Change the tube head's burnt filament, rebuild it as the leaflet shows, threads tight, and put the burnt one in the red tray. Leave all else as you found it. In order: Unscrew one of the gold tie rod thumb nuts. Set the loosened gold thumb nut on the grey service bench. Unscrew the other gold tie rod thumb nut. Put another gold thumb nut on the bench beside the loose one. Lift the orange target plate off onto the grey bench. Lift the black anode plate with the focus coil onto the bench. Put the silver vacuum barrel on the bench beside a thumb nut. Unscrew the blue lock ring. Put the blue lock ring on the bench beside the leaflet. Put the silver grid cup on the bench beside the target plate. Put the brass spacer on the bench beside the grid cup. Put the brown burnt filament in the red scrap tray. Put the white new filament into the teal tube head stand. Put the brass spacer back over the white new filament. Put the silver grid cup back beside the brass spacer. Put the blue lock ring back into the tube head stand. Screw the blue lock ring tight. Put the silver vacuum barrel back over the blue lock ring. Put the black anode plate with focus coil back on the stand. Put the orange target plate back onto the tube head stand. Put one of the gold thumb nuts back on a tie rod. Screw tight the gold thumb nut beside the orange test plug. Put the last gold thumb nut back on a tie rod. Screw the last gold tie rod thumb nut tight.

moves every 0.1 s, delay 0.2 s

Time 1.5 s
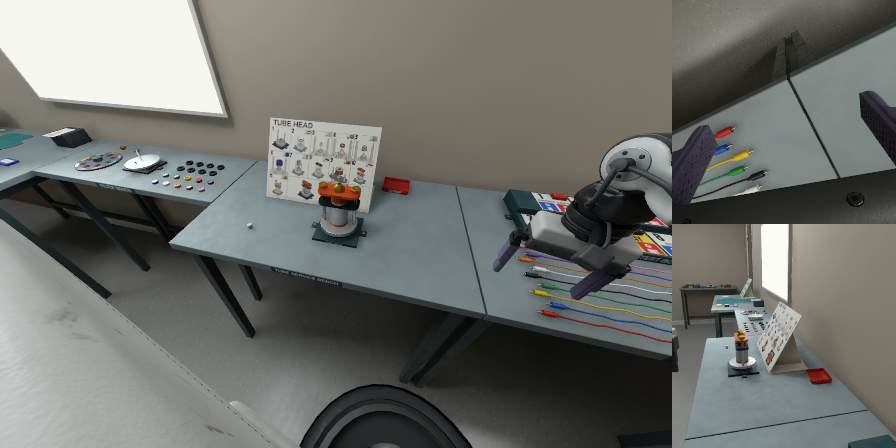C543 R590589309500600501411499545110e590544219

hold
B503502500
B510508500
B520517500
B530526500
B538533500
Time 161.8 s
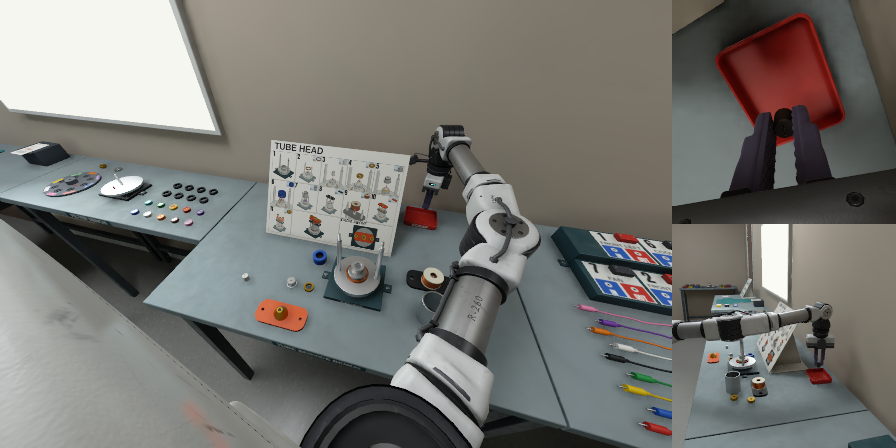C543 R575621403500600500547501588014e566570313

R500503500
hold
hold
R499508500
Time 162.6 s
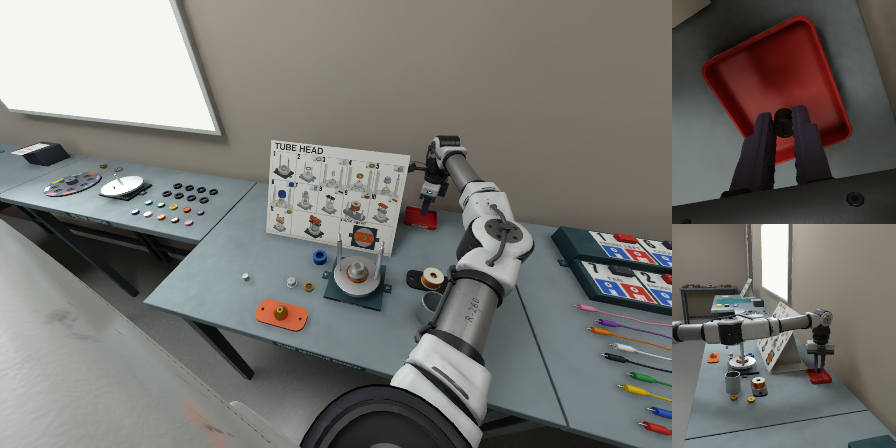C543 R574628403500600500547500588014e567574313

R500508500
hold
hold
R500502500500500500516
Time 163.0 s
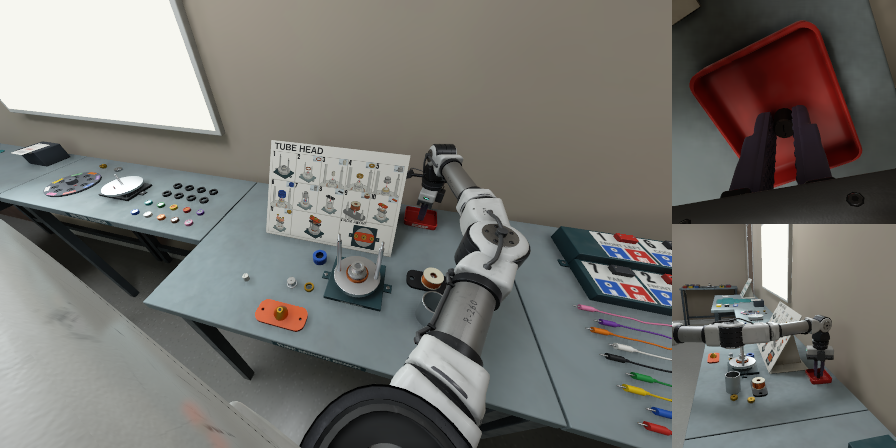C543 R574632403500600500548500588014e567575313

hold
hold
hold
R500497500
R500488500
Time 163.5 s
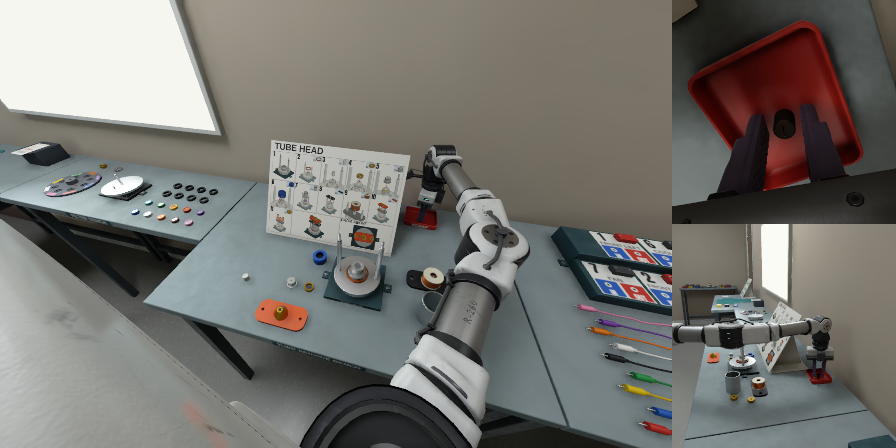C543 R574633403500600500548500588030e567576313

R500477500
R500464500500499500500
R499455499
R497447498500498500500
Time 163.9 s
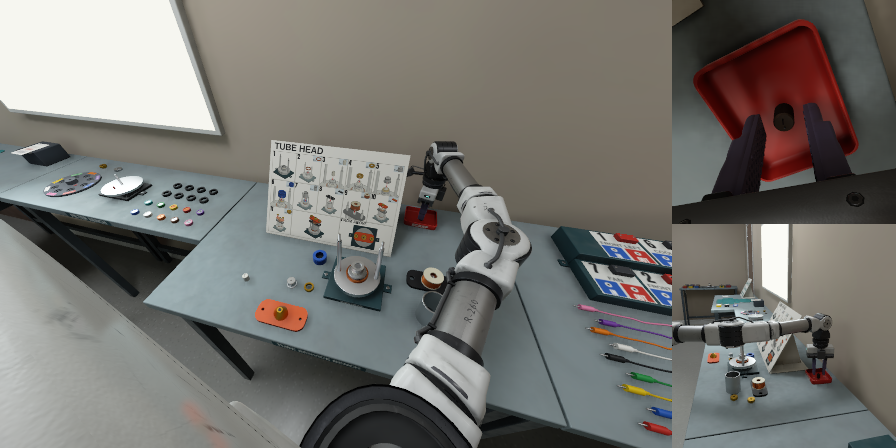C543 R574627403500600500547500588030e566572313

R495444495
R492442493500498500500
R489443490500498500500
R484445486500498500500
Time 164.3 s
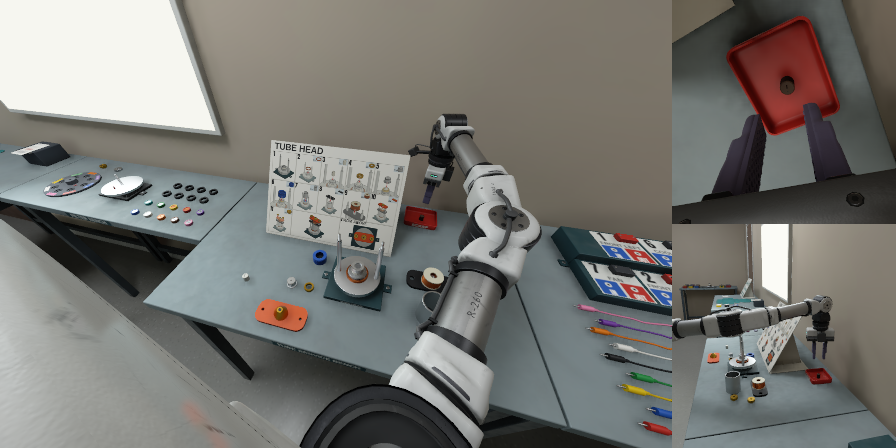C543 R573606402500600500545500589030e565561312

R479448482500498500500
R473453478500498500500
R467459474499497500500
R461468471
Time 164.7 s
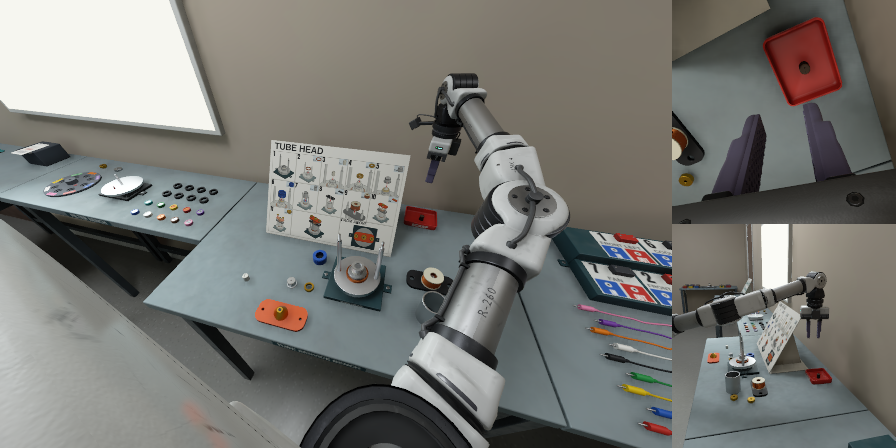C543 R567586397500600500543500590030e565552309

R456477469500498500500
R452486468500498501500
R451494468500498501500
R449501469499498501500e509500490
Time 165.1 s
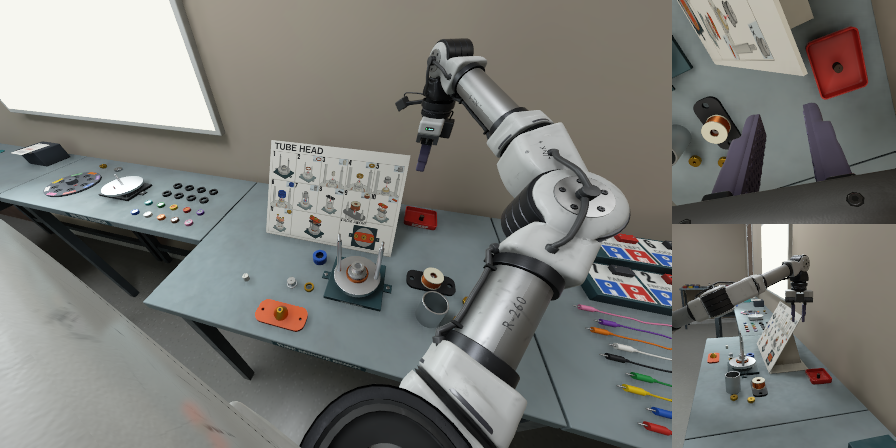C543 R550572383501600501540499592030e571543299

R448507470499498500500
R448511471500498501500
R448515473500498501500
R448518475500498501500
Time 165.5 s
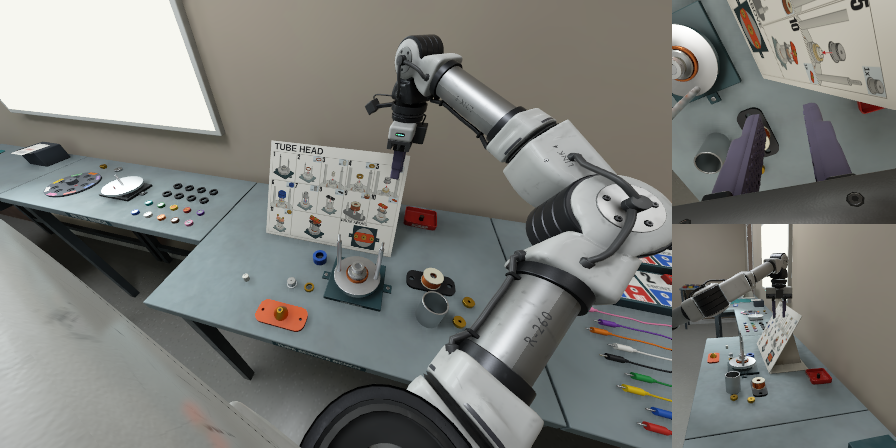C543 R530573370501600500537500593030e574543296

R447520476499497501500
R448522477
R449523478500498501500
R449525479500498500500
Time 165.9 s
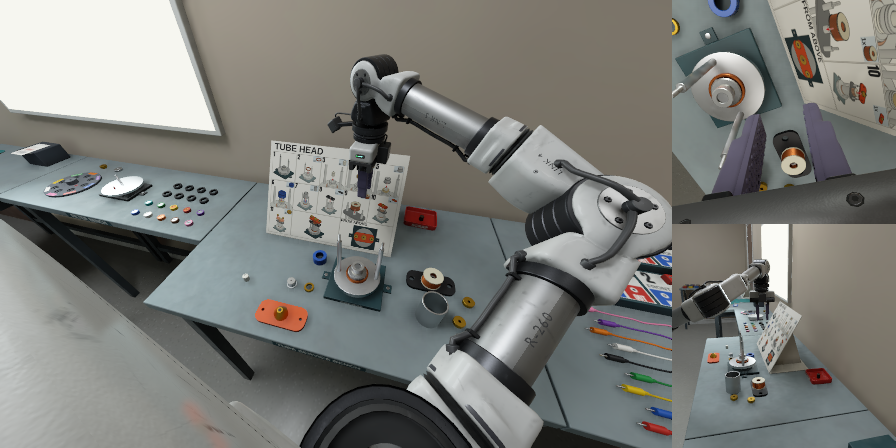C543 R510580360500600500534500594030e572544298

R449526480500497500500
R450527482
R450528483500498501500
R450529484500498501500
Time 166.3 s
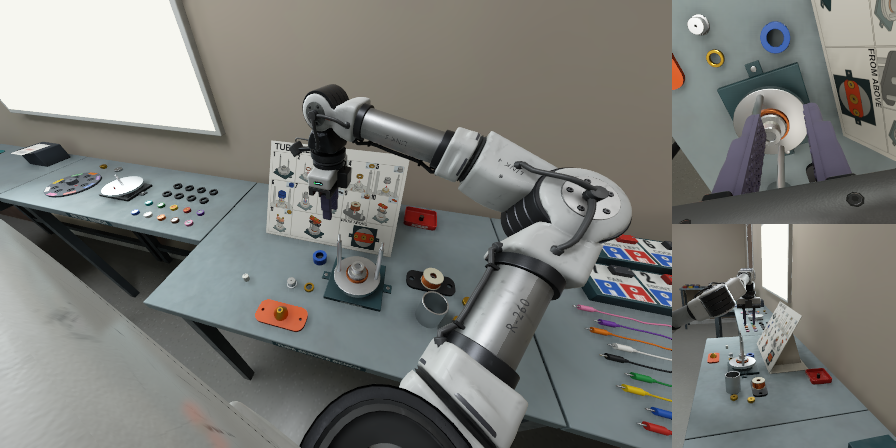C543 R490590351501600500531500595030e566545305

R450530485500497501500
R451530486
R451531487500498500500
R451532488500498500500
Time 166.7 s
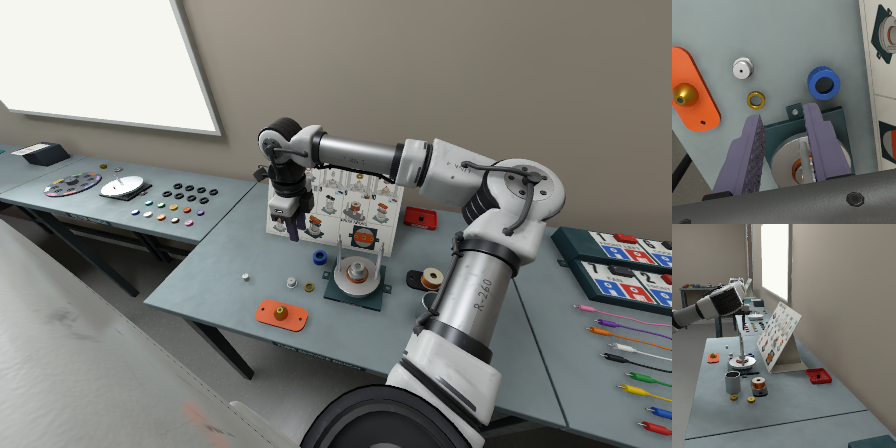C543 R473600345500600500529500596030e557546312

R451533490500497500500
R452533491
R455532492500498501500
R464528494500498501500
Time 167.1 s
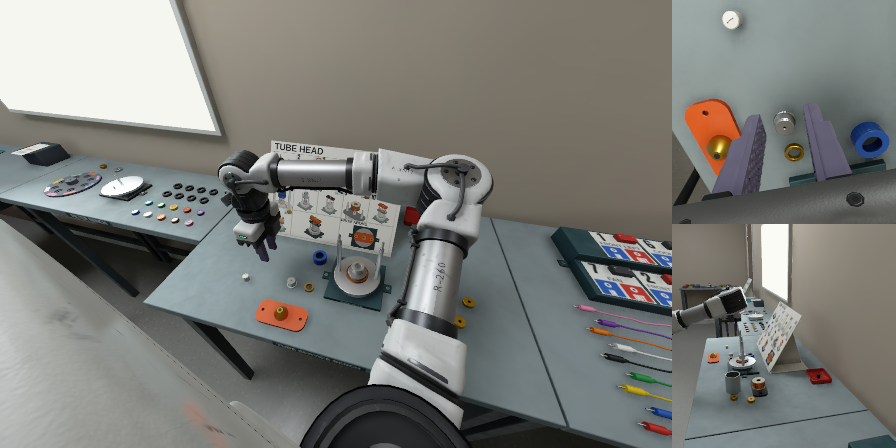C543 R451615339501600500525500597030e538551324

R474522497
R484514499
R492508499
R498504500
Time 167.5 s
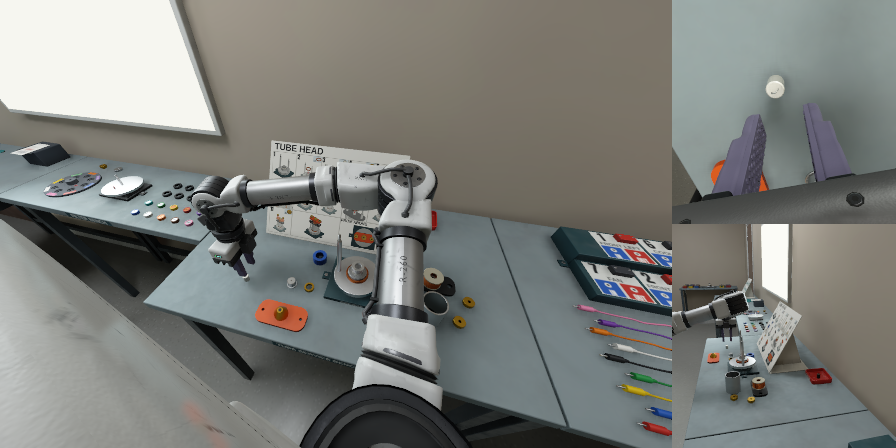C543 R437625336500600499523501597030e527556329

hold
hold
hold
R498506500
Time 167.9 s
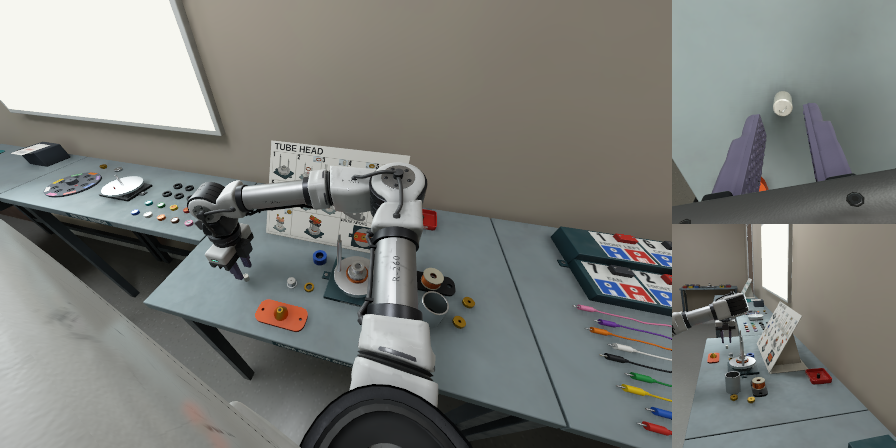C543 R436627336500600499523500597030e526557329

R497512500
R498516499
R500514500
R501511500
R500507500
